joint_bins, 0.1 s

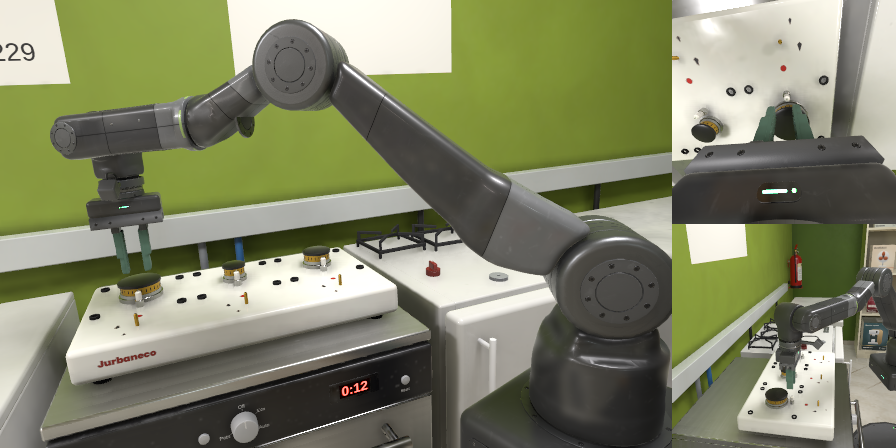R joints -39 60 32 0 88 56, 648 399 996, 0 0 -100, 29 96 0, 24. Torso joints 444. Base. Camera -159 528 1215, 80 -56 -23, -58 -81 -7

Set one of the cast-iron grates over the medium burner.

132 122 128 128 134 129 70 128 128 128 128
